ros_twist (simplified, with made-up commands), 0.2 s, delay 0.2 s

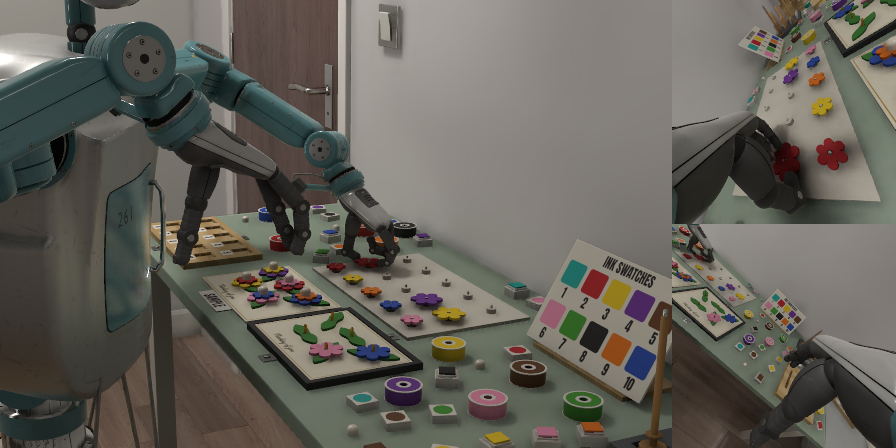R 361 -324 263, 0 0 -100, 86 50 0, 96, tips 15 -12 123, 21 106 124, 4 106 125. L 444 413 8, 0 0 -100, -86 50 0, 24, tips 16 -19 106, 17 -72 107, 6 -44 74. Base. Camera 562 -1302 564, -10 96 -27, 99 10 0

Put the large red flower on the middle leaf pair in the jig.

right_twist: {linear: {x: 0.000, y: 0.000, z: 0.000}, angular: {x: 0.00, y: 0.00, z: 0.00}}
right_gripper: {position: 0.096}
right_thumb: {thumb_x: 0.000, thumb_y: 0.000, thumb_z: 0.000}
right_index: {index_x: 0.000, index_y: 0.000, index_z: 0.000}
right_middle: {middle_x: 0.000, middle_y: 0.000, middle_z: 0.000}
left_twist: {linear: {x: 0.000, y: 0.000, z: 0.011}, angular: {x: 0.00, y: 0.00, z: 0.00}}
left_gripper: {position: 0.022}
left_thumb: {thumb_x: 0.000, thumb_y: 0.000, thumb_z: 0.000}
left_index: {index_x: 0.000, index_y: 0.000, index_z: 0.000}
left_middle: {middle_x: 0.000, middle_y: 0.000, middle_z: -0.006}
cmd_vel: {linear: {x: 0.000, y: 0.000}, angular: {z: 0.00}}
